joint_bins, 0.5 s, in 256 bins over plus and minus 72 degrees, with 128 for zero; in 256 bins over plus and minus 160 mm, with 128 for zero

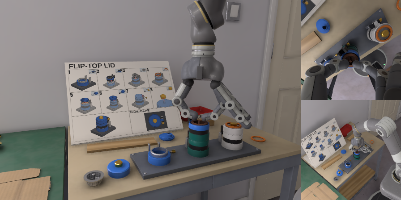R joints -22 24 -38 118 6 53 97, 510 -90 117, -1 0 -100, -76 -65 0, 8, tips 0 -17 158, 30 123 158, 0 14 160, -30 119 162. Torso joints 659. Base. Camera 93 319 303, 84 -50 -22, -51 -86 0

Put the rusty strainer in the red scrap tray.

128 129 128 128 129 127 128 0 128 131 128 128 128 128 128 124 129 128 129 127 128 128 128 128
